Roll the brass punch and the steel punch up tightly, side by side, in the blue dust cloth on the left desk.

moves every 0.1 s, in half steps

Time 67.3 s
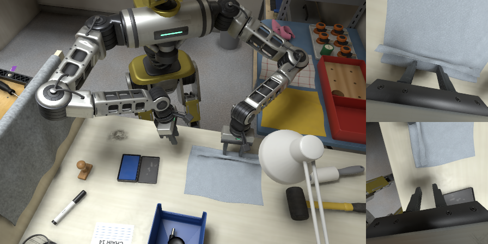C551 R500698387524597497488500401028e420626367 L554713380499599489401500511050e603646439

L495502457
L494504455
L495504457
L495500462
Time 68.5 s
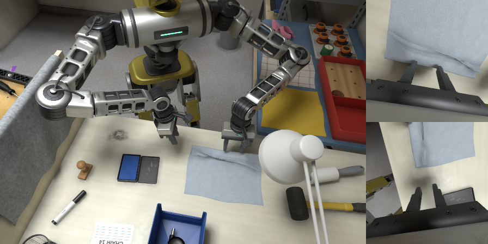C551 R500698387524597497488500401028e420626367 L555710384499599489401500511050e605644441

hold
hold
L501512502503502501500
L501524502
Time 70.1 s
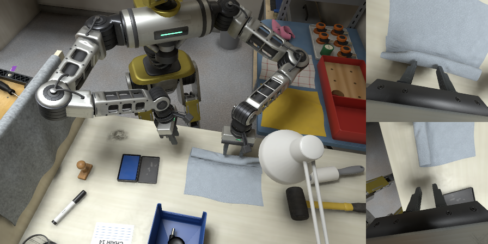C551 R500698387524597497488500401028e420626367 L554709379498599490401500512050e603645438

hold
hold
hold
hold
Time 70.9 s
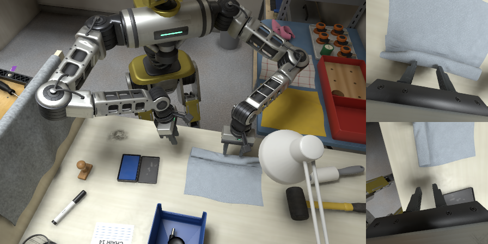C551 R500698387524597497488500401028e420626367 L554710379498599490401500512050e603645438

L499520498499500498500
L499508485
L497502472
L495502462
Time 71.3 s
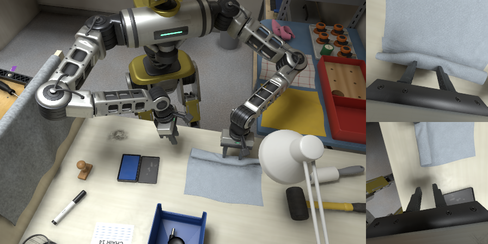C551 R500698387524597497488500401028e420626367 L554713377499599490401500512050e601646436

L495504457
L494504455
L494504460
L496500466
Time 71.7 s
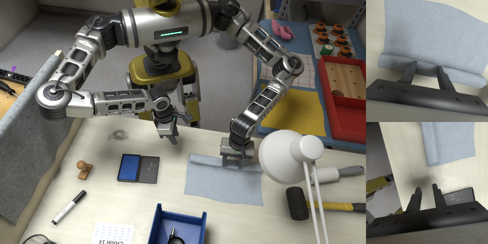C551 R500698387524597497488500401028e420626367 L553713369499599490401500512050e597647430

L498490483
L501482502
L505482531
L508490553
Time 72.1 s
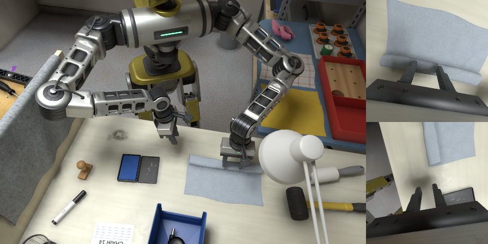C551 R500698387524597497488500401028e420626367 L553710368499599490401500512050e598645430

L506508540
L500522513
L496520493
L498510483
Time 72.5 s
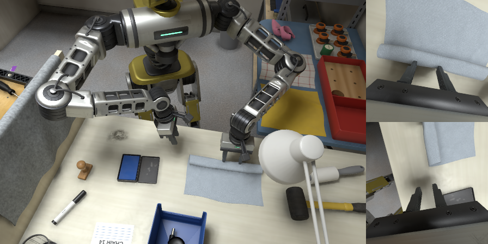C551 R500698387524597497488500401028e420626367 L553713373499599490401500512050e600646433

L497506472
L495506462
L495506457
L495504457
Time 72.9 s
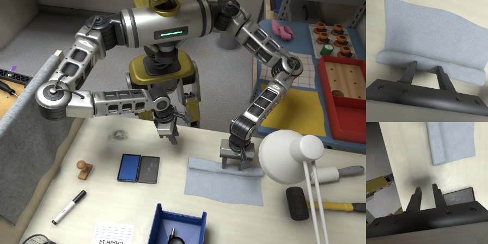C551 R500698387524597497488500401028e420626367 L552713365499599490401500512050e596646428

L497504461500500500500
L497502465
L497490481
L500480500
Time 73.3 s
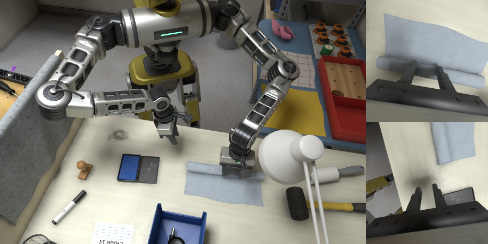C551 R500698387524597497488500401028e420626367 L552712359499599490401500512050e592646424

L503482530
L506490554
L506496542
hold
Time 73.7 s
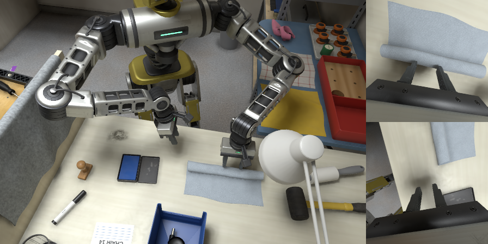C551 R500698387524597497488500401028e420626367 L553710367499599489401500512050e597645429

hold
hold
hold
L498514501
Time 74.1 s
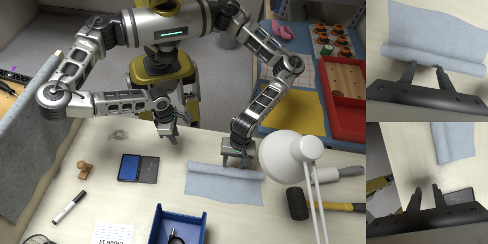C551 R500698387524597497488500401028e420626367 L553710367499599490401500512050e597645429

L498524501
L499520494
L499508485
L497504472
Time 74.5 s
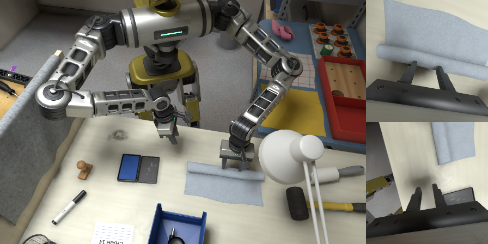C551 R500698387524597497488500401028e420626367 L552713366499599490401500512050e596646428

L495506462
L495506457
L496506459
L497506461496500500500
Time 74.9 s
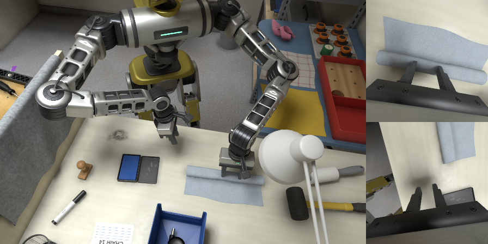C551 R500698387524597497488500401028e420626367 L551713358499599490401500512050e590646422

L498502467492500502500
L500492482
L500482500
L503482530504500498500
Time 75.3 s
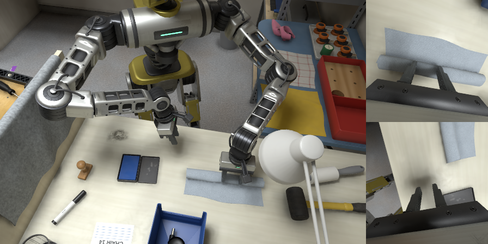C551 R500698387524597497488500401028e420626367 L551711353498599486401499512050e589646421

L508492553506500499500
L507510539504500500500
L502522512
L499520494
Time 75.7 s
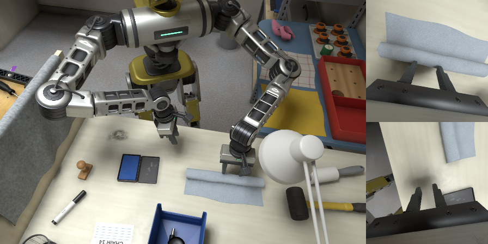C551 R500698387524597497488500401028e420626367 L552712360498599489401500512050e593646425

L498510483
L497504472498500501500
L495504462496500500500
L495504457491500500500
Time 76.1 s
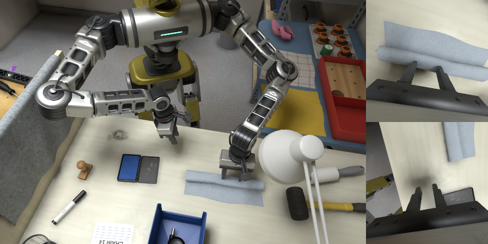C551 R500698387524597497488500401028e420626367 L551713355498599488401500512050e590646422

L494504455489500501500
L494504460489500501500
L496502466489500501500
L500492482
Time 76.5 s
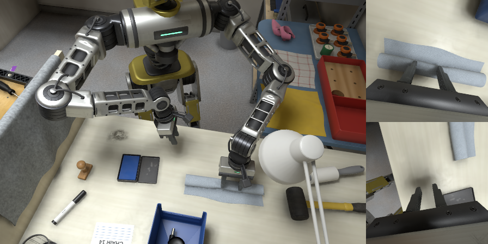C551 R500698387524597497488500401028e420626367 L550713347498598481401500512050e586646419

L500484500500500500500
L504484529509500500500
L507490551515500499500
L506496540511500499500
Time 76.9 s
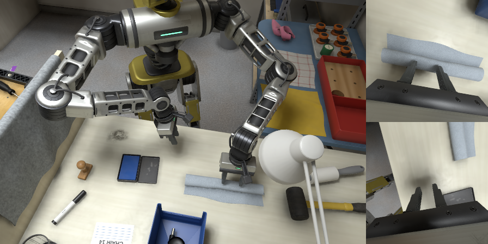C551 R500698387524597497488500401028e420626367 L551710350498599484401500512050e589645421

hold
L501500502502500499500
L500500500
hold
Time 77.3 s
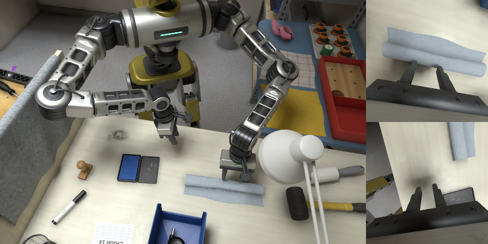C551 R500698387524597497488500401028e420626367 L551710354498599487401500512050e590645421

L500502500
L501514502
L499524503
L499518494496500500500
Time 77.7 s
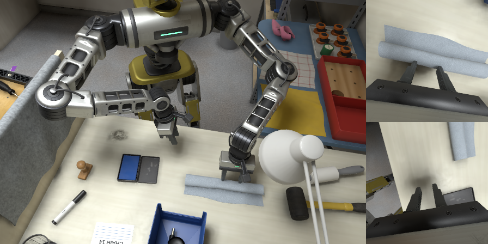C551 R500698387524597497488500401028e420626367 L551712354498599487401500512050e589646421

L498508483494500501500
L497502472489498501500
L496502463485500501500
L495504457483500502500
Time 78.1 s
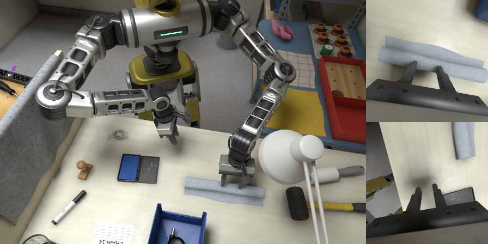C551 R500698387524597497488500401028e420626367 L550712347497597478401500512050e588646421

L494506455483500502500
L496506459483500502500
L498504467488500502500
L500494482
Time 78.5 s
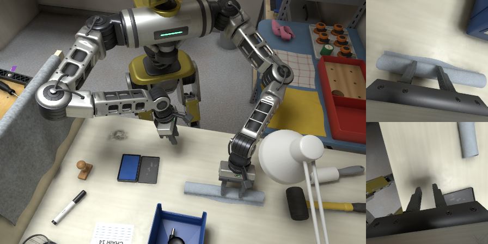C551 R500698387524597497488500401028e420626367 L549712340496595469401500512050e586647419

L500482500
L503482530511500499500
L506492554521500498500
L506510540517500498500
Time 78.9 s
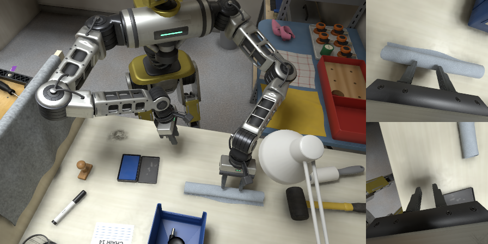C551 R500698387524597497488500401028e420626367 L550710346497597477401500512050e588645420

L502524512
L499520494497500499500
L498508483493500499500
L497500472488500502500
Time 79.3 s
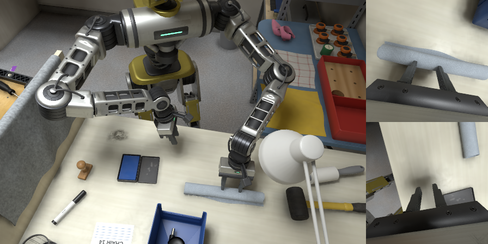C551 R500698387524597497488500401028e420626367 L550713345497597474401500512050e587647420

L495500462486500503500
L494502455483500502500
L493502454483500502500
L494502460489500501500
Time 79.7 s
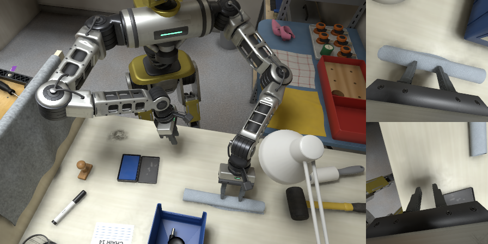C551 R500698387524597497488500401028e420626367 L549712336496593464401500512050e585647419

L496500466
L498490479
L501482497
L505484531506500499500
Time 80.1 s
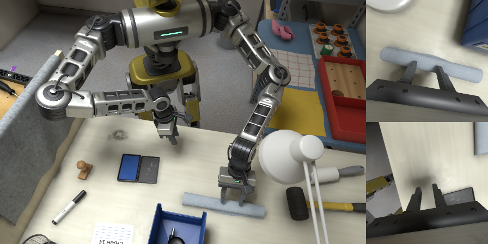C551 R500698387524597497488500401028e420626367 L549710333496593464401500512050e583647416

L506490554511500499500
L506496540509500500500
L503498514
hold
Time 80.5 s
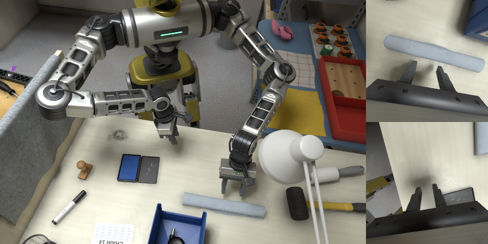C551 R500698387524597497488500401028e420626367 L550709340496595469401500512050e587645419

hold
R500500500500500500540 L501494506500500500520
R500500500500500500540 L503486514
R500500500500500500537 L513472529
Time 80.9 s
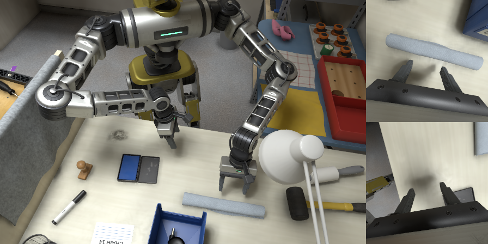C551 R500698387524597497488500401070e420626367 L550707342496595468401500512070e588645420

L523460542
L533450553
L537446557
L537448557
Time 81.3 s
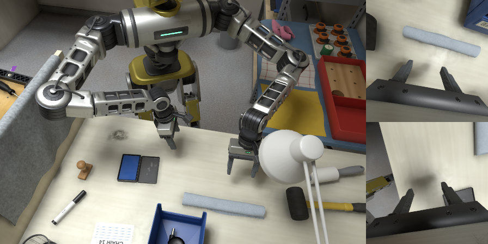C551 R500698387524597497488500401070e420626367 L556697352496595468401500512070e599640429

L532454551
L524464537
L515478524
L508490511
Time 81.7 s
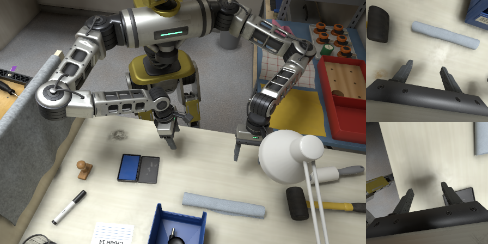C551 R500698387524597497488500401070e420626367 L562689361496595468401500512070e605636437

hold
hold
hold
hold
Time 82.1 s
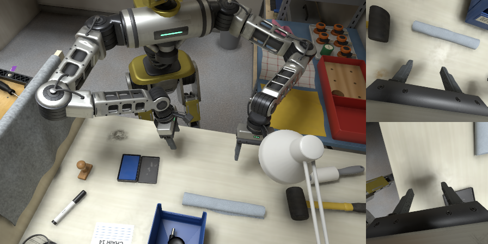C551 R500698387524597497488500401070e420626367 L562689361496595469401500512070e606636438

hold
hold
hold
hold
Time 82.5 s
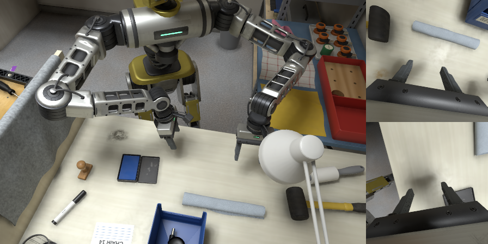C551 R500698387524597497488500401070e420626367 L562689361496595469401500512070e606636437

done
